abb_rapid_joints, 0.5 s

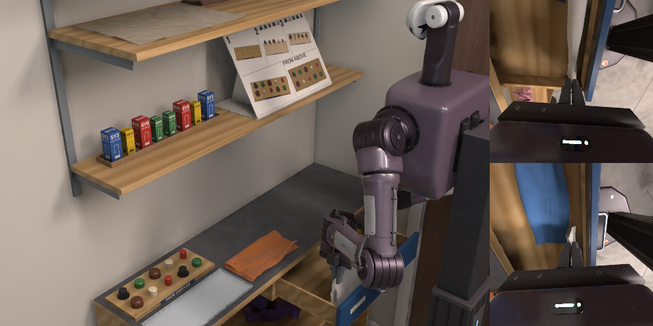R joints -25 18 -41 112 25 -80 108, 230 -85 833, 0 0 -100, -100 -3 0, 2. L joints -25 25 -28 113 -38 -77 -15, 223 119 832, 0 0 -100, -100 -3 0, 3. Torso joints 885. Base. Camera -543 1366 1966, 60 -66 -45, -74 -67 -1
T_ROB_R: MoveAbsJ [-25.2,18.1,-40.9,111.7,24.5,-80.2,108.0], vmax, fine, tool0;
T_ROB_R: g_MoveTo 2.1;
T_ROB_L: MoveAbsJ [-24.8,24.9,-28.0,113.4,-37.9,-77.0,-15.3], vmax, fine, tool0;
T_ROB_L: g_MoveTo 2.5;
Set_torso [885.3];
Set_base [0.0,0.0,0.0];

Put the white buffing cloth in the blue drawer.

T_ROB_R: MoveAbsJ [-24.4,16.1,-39.0,105.2,21.8,-71.7,108.8], vmax, fine, tool0;
T_ROB_R: g_MoveTo 0.0;
T_ROB_L: MoveAbsJ [-16.2,31.6,-40.0,106.9,-27.1,-69.0,-14.3], vmax, fine, tool0;
T_ROB_L: g_MoveTo 0.0;
Set_base [-0.1,0.2,0.0];
